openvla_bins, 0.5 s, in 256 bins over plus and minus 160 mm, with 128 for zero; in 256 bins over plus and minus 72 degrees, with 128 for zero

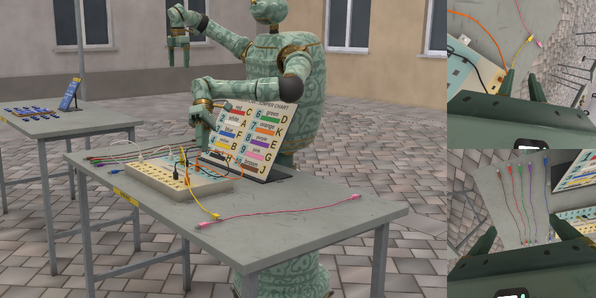R -194 -370 2147, 0 97 24, 60 19 -78, 110. L -68 -10 1567, -1 92 -40, -39 -37 -84, 30. Base. Camera 1395, -1 -97 -24

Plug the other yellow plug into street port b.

128 128 128 128 128 128 255 150 170 39 117 166 86 69 128 128 128
